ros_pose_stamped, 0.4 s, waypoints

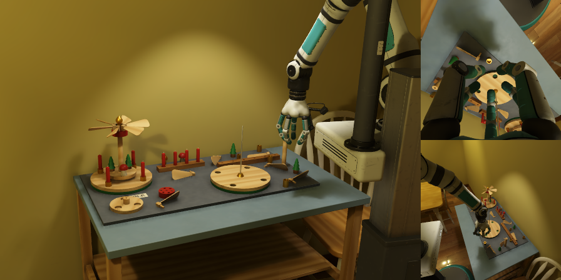R 451 159 210, 0 0 -100, 0 100 0, 45, tips 0 -31 146, 29 -9 146, 18 25 146, -18 25 146, -29 -9 146. Base. Camera -1106 825 772, 92 -21 -33, -22 -98 2
pose: {position: {x: 0.4505, y: 0.1590, z: 0.2098}, orientation: {x: 0.001, y: -1.000, z: 0.001, w: 0.002}}
gripper: {position: 0.0450}
thumb: {thumb_x: 0.0000, thumb_y: -0.0305, thumb_z: 0.1465}
index: {index_x: 0.0290, index_y: -0.0093, index_z: 0.1461}
middle: {middle_x: 0.0176, middle_y: 0.0249, middle_z: 0.1464}
ring: {ring_x: -0.0176, ring_y: 0.0249, ring_z: 0.1464}
little: {little_x: -0.0290, little_y: -0.0093, little_z: 0.1461}
base: {forward: 0.0000, left: 0.0000, turn_left: 0.000}

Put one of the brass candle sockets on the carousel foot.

pose: {position: {x: 0.4478, y: 0.1554, z: 0.2117}, orientation: {x: 0.000, y: -1.000, z: 0.000, w: 0.000}}
gripper: {position: 0.0457}
index: {index_x: 0.0290, index_y: -0.0096, index_z: 0.1464}
middle: {middle_x: 0.0177, middle_y: 0.0253, middle_z: 0.1465}
ring: {ring_x: -0.0177, ring_y: 0.0253, ring_z: 0.1465}
little: {little_x: -0.0290, little_y: -0.0096, little_z: 0.1464}
base: {forward: 0.0132, left: 0.0141, turn_left: 0.000}
